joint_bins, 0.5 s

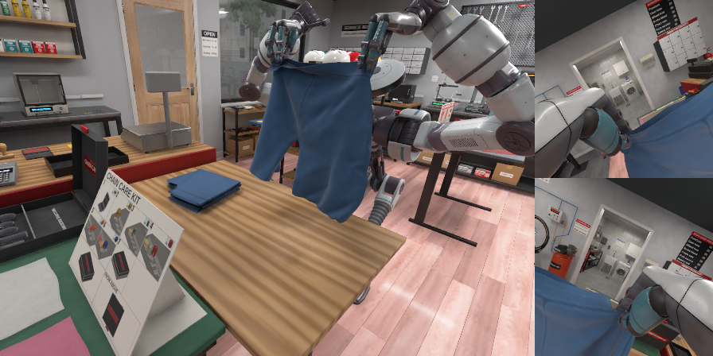R joints 148 42 -57 110 -113 97 -118, 687 -114 585, 42 14 -89, 90 0 43, 0, tips 19 44 153, 31 63 155, 6 64 154. L joints 149 52 -57 109 72 -92 54, 691 204 580, 41 -14 -90, -91 0 -42, 0, tips 22 -45 154, 32 -63 155, 5 -58 154. Torso joints 285. Base. Camera 1432 557 572, -67 -63 -39, -69 72 5

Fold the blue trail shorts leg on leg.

128 128 128 128 128 128 128 0 128 128 128 128 128 128 128 128 128 128 128 128 128 128 128 128 0 128 128 128 128 128 128 128 128 128 128 128 128 128
